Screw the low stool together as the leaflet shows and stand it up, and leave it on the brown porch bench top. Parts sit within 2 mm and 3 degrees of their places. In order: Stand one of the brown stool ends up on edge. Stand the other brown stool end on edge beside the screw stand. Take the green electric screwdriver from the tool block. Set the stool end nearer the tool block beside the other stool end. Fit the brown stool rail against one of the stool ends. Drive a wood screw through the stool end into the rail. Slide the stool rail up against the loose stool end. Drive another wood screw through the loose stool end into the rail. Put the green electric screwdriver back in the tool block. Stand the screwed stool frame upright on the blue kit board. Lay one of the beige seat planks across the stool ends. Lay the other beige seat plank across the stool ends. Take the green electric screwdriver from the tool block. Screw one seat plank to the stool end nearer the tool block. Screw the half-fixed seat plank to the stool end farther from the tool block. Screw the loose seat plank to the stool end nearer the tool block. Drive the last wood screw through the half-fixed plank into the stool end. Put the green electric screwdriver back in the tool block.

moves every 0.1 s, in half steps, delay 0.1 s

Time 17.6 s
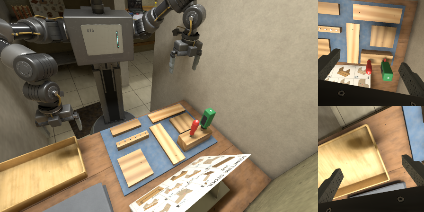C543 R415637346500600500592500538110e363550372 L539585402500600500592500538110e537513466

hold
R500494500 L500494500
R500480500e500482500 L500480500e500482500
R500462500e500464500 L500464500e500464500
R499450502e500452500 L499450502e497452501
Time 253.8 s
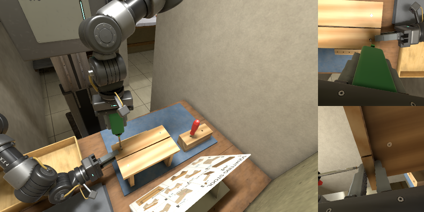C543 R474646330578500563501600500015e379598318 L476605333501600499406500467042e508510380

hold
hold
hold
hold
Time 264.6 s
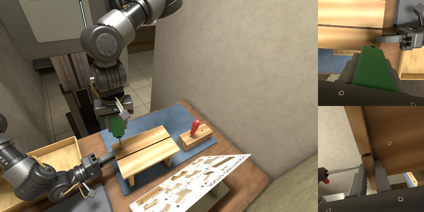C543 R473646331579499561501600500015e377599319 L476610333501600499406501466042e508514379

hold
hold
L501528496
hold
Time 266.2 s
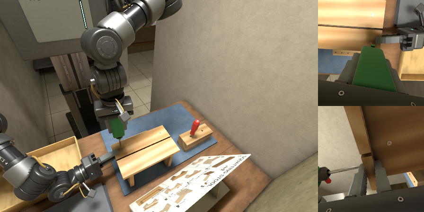C543 R473646331579499561501600500015e377599319 L476611333501600499406501465042e507515378

hold
hold
L504528496
hold
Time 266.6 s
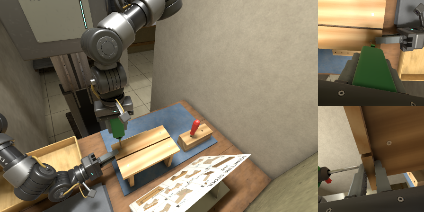C543 R473646331579499561501600500015e377599319 L476611333501600499406501465042e507515378

hold
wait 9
R503504497 L503522497
L501516499
R501502499 L501510499
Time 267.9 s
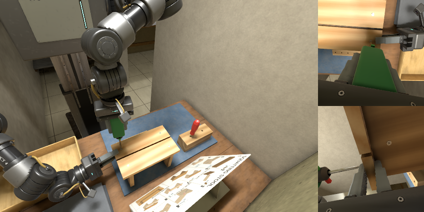C543 R473646331579499561501600500015e377599319 L476611333501600499406501465042e508515379

R501502499499500501526 L501502499
L501488499
L503474500
R501500501500500500500 L514470508500500500500e510472513
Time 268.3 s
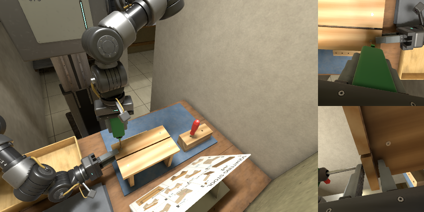C543 R474647330579500561500600500041e376599319 L477609333500600499406500467042e508513379

R499498501 L531474520e524476521
R486498492 L555478535503500500500e542478534
R470498479 L576476548506500500500e555478547
R456488467 L591478557507498501500e564476558
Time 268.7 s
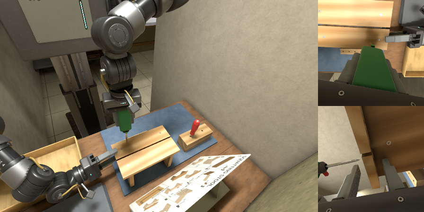C543 R471646328579500561500600500041e374598318 L487604340501600501406501467042e516508386

R450476462 L595484561e567484564
R456470467 L596492562504498501500e564488566
R469472477 L599498565506498500500
R483484492 L600504564
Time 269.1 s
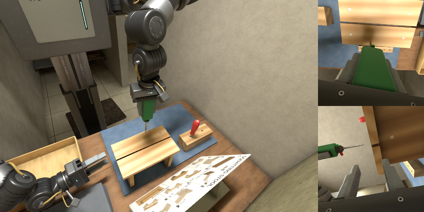C543 R462641322579500561500600499041e365596313 L506602352500600504406501466042e529506399

R494494497 L603508561503496500500
L603514561501494499500
L602518557
L602520554500496497500
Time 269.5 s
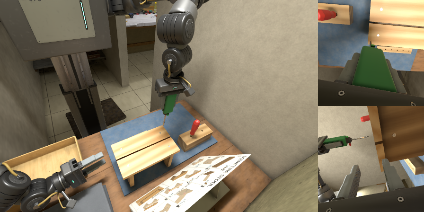C543 R462640321579500561500600500041e364596313 L527605364500600505407502463042e540508414

L602522548499494499500
L603524544499492499500e535532558
L606526541497492500500e528532548
R500500500 L609526535496492499500e524536541
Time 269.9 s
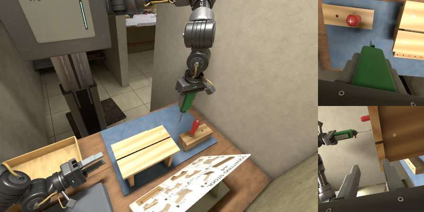C543 R462640321579500561500600500041e364596313 L548610374500600504409501459042e547513425

L610522528496490499500e520538534
L609520518494490497500
L607518511494490497500
L589518501494492497500e503540494
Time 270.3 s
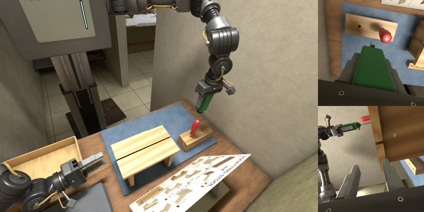C543 R462640321579500561500600500041e364595313 L571615378500600501412500453042e549520430

L566522499496492499500e499538484
L535526496
L513524496
L499514499499500499500
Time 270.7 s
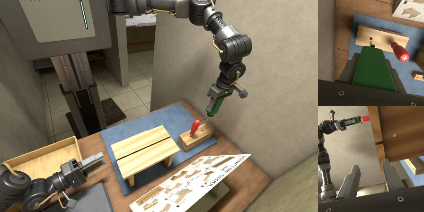C543 R462640321579500561500600500041e364595313 L580621378500600499414500450042e549527427

hold
hold
hold
hold
hold
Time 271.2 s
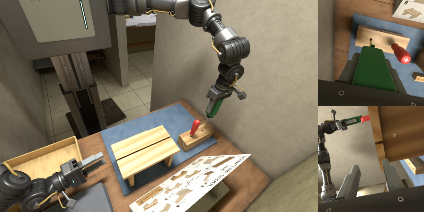C543 R462640321579500561500600500041e364595313 L580621378501600499414500450042e549527427

hold
R494498503
R494496503
hold
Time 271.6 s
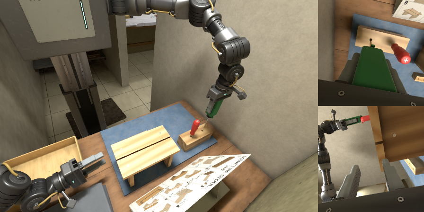C543 R461640322579500561500600500041e363595313 L580621378500600499414500450042e549527427

R499498501
hold
hold
L500512500
L499526501
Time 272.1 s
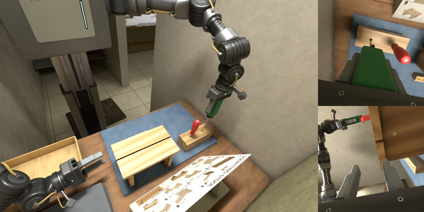C543 R461640322579500561500600500041e363596313 L580622378501600499414500450042e549528427

L499530501
L500526500
L499522499
L497518500
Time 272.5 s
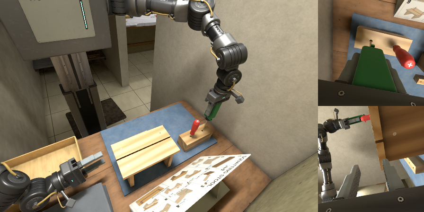C543 R461640322579500561500600500041e363596313 L580628378500600499414500450042e549532426

L497508500
hold
L500498500
hold
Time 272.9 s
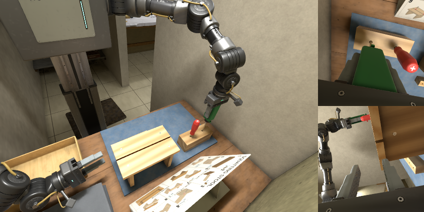C543 R461640322579500561500600500041e363596313 L580630378500600499414500450042e549533425

hold
L500514500
L499532499
L499550499
L500554500
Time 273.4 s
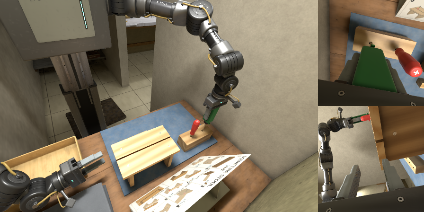C543 R461640322579500561500600500041e363596313 L580636378500600499414500450042e548537424

L500548500499500499500
L500536500499500499524
L500518500
hold
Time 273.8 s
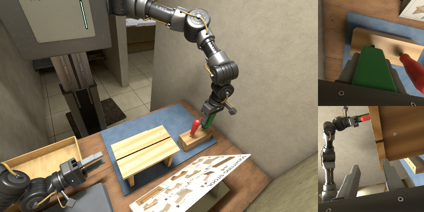C543 R461640322579500561500600500041e363595313 L580644378501600498414500450052e547542422

hold
hold
hold
L500496500
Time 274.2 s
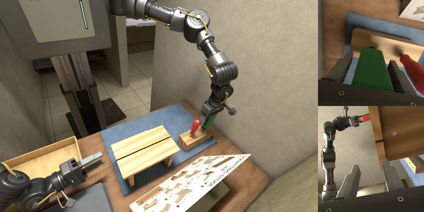C543 R461640322579500561500600500041e363596313 L580644378501600498414500450066e547543422

L500484500
L500466500
L500444500
L499430501
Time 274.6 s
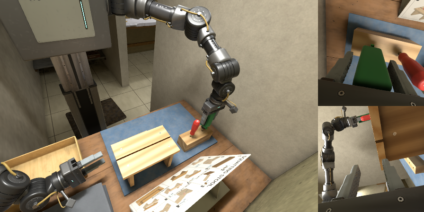C543 R461640322579500561500600500041e363596313 L580638378501600498414500450066e548538424

L499420501
L499424501
L499438499
L500458500
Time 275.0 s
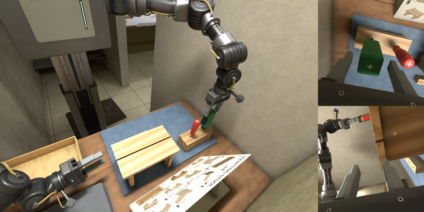C543 R461640322579500561500600500041e363596313 L580623378501600498414500450066e549529428

L500478500
L500492500
hold
hold
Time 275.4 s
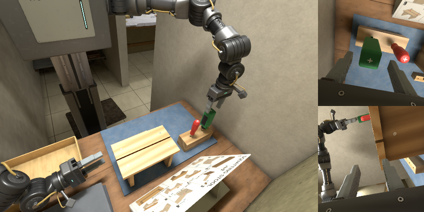C543 R461640322579500561500600500041e363596313 L580620378501600498414500450066e550527428

hold
hold
hold
hold
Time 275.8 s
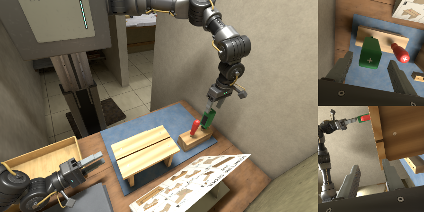C543 R461640322579500561500600500041e363596313 L580620378501600498414500450066e549527428

hold
hold
hold
hold
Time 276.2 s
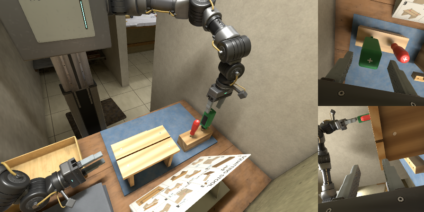C543 R461640322579500561500600500041e363596313 L580620378501600498414500450066e549527428

done
